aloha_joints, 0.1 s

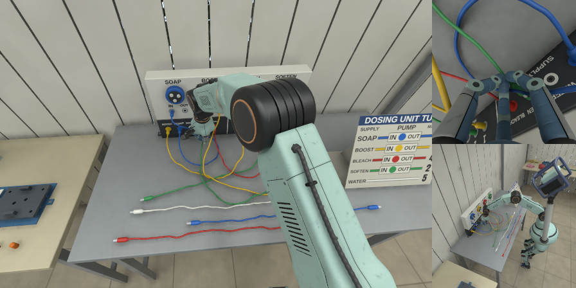R joints -19 44 73 -9 44 15, 620 196 64, 21 0 -98, 96 17 21, 0, tips 0 -6 147, 11 5 148, -5 3 148. Torso joints 278. Base. Head -6 49. Camera 50 202 676, 66 -7 -75, -10 -99 0
[-0.327, 0.776, 1.273, -0.165, 0.766, 0.261, 0.00, 0.000, -0.006, 0.147, 0.011, 0.005, 0.148, -0.005, 0.003, 0.148, 0.278, 0.000, 0.000, 0.000, -0.102, 0.851]

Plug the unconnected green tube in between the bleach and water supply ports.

[-0.321, 0.802, 1.208, -0.131, 0.845, 0.201, 0.05, 0.000, 0.009, 0.139, -0.009, -0.005, 0.136, 0.012, -0.007, 0.135, 0.278, 0.000, 0.000, 0.000, -0.103, 0.851]
